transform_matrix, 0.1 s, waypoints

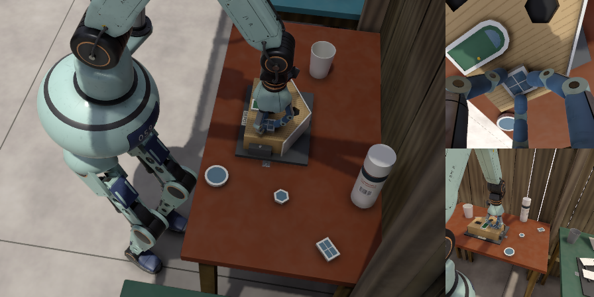R 370 120 893, 0 0 -100, 76 -64 0, 30, tips 0 -25 147, 16 9 144, -22 14 146. Base. Camera 671 -666 1968, -28 50 -82, 87 49 0
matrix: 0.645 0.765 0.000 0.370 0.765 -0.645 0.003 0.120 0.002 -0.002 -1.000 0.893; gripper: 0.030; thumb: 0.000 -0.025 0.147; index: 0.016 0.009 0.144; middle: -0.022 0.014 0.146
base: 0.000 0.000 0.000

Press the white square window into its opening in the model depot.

matrix: 0.644 0.765 -0.001 0.371 0.765 -0.644 0.002 0.118 0.001 -0.003 -1.000 0.892; gripper: 0.016; thumb: 0.000 -0.019 0.145; index: 0.019 0.011 0.146; middle: -0.018 0.007 0.144
